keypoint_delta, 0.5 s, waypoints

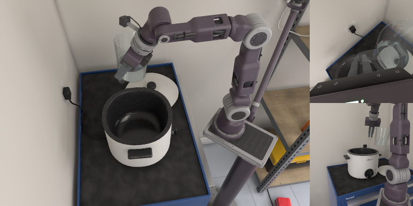R -113 627 613, -49 86 9, 32 9 94, 10. Camera 932, 0 79 62, 100 0 0

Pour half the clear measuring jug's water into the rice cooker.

R580443413506494449490498432
